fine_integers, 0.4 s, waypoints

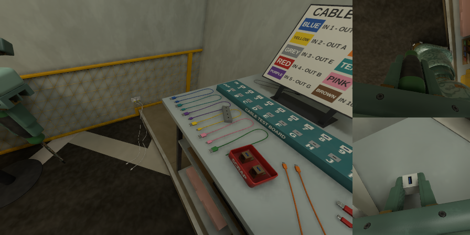R -75 -959 47, -14 -80 -58, -98 4 17, 23. L 381 321 190, 0 0 -100, -2 -100 0, 29. Base. Camera 211 4 392, 74 4 -68, 5 -100 0
-7473,-95872,4728,16421,-15661,6551,2299,38142,32099,19010,-31384,297,-73,2868,0,0,0

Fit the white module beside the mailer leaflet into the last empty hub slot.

-5573,-89109,8755,16613,-13801,649,40,38174,32106,19017,-31394,298,-64,1896,2,7,3
